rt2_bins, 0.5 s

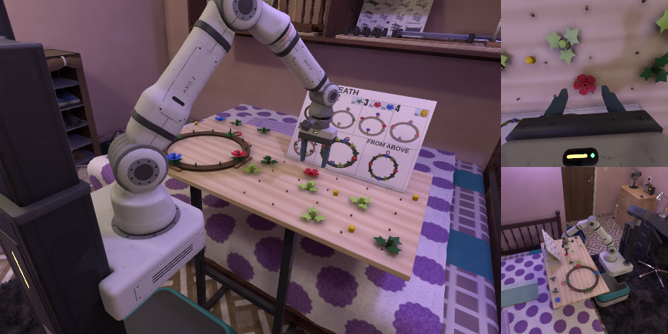R 545 -249 77, 0 0 -100, 3 100 0, 65. Base. Camera -304 -523 506, 75 46 -47, 54 -84 4

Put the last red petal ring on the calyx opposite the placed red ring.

0 129 127 100 128 128 128 105 128 128 128
